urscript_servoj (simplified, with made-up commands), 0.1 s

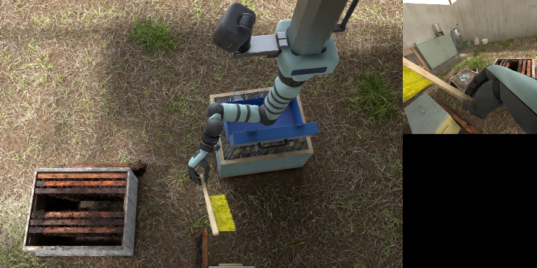R joints 1 1 117 -79 -40 97, 361 266 660, -18 77 -62, 97 23 0, 12, tips 15 32 124, 22 59 125, 5 58 125, -12 57 121, -30 55 109. Torso joints 16. Base. Camera 377 670 2261, -2 -36 -93, -99 10 -2
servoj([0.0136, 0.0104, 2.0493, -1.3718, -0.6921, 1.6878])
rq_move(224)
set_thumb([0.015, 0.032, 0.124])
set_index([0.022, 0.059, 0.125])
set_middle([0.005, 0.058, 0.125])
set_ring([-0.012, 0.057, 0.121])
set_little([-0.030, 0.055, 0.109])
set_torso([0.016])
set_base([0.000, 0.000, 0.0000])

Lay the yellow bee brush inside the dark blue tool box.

servoj([0.0159, 0.0114, 2.0463, -1.3720, -0.6863, 1.6876])
rq_move(255)
set_thumb([0.019, 0.068, 0.106])
set_index([0.020, 0.036, 0.114])
set_middle([0.005, 0.047, 0.120])
set_ring([-0.012, 0.054, 0.120])
set_little([-0.028, 0.053, 0.109])
set_base([0.000, -0.066, 0.1061])
